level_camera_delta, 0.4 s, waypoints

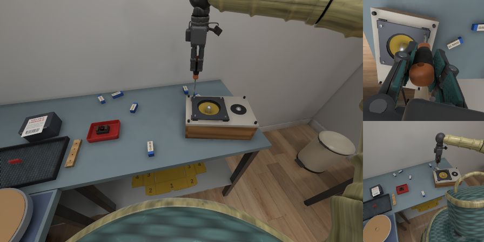R 66 275 602, 0 100 -1, 14 1 99, 30. Base. Head 3 46. Camera 567, 0 72 70, 100 0 0

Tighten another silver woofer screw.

R501500501500402500470 B500500500
